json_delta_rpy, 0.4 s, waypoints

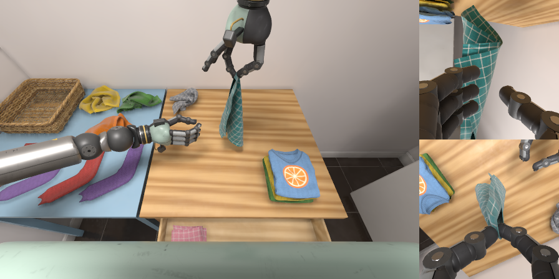R 521 -77 1186, 0 0 -100, 46 89 1, 0, tips 0 1 139, 23 90 139, 0 15 148, -23 89 139. L 506 56 990, 36 -92 -18, 93 37 -1, 22, tips 0 21 145, 23 -19 147, 0 -19 147, -23 -19 146. Base. Head 0 54. Camera 127 2 1446, 58 0 -82, 0 -100 0

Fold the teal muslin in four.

{"right": {"position": {"x": 0.1, "y": 0.3, "z": -0.5}, "rotation": {"roll": -0.1, "pitch": 0.2, "yaw": -17.1}, "thumb": {"thumb_x": 0.0, "thumb_y": 1.7, "thumb_z": -1.2}, "index": {"index_x": 0.0, "index_y": 0.1, "index_z": 0.0}, "middle": {"middle_x": 0.0, "middle_y": -4.7, "middle_z": -1.7}, "ring": {"ring_x": 0.0, "ring_y": 0.2, "ring_z": -0.1}}, "left": {"position": {"x": -5.9, "y": -2.6, "z": 0.2}, "rotation": {"roll": 0.0, "pitch": 0.1, "yaw": 2.8}, "thumb": {"thumb_x": 0.0, "thumb_y": 0.0, "thumb_z": 0.6}, "index": {"index_x": 0.0, "index_y": 0.0, "index_z": 0.3}, "middle": {"middle_x": 0.0, "middle_y": -0.7, "middle_z": -0.6}, "ring": {"ring_x": 0.0, "ring_y": -0.7, "ring_z": -0.3}}, "base": {"forward": -0.2, "left": 0.0, "turn_left": 0.0}, "head": {"pan": 0.1, "tilt": 0.0}}
